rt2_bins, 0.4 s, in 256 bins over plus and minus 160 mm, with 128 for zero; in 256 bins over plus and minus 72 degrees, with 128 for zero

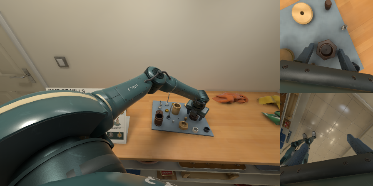R 390 -546 1254, 0 0 -100, 0 -100 0, 110. L 658 145 916, 34 0 -94, 0 -100 0, 66. Base. Head 47 37. Camera 89 63 1441, 55 58 -60, 73 -68 0

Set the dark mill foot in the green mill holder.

0 128 128 128 128 128 128 0 128 128 128 128 128 128 157 128 128 128 128 128
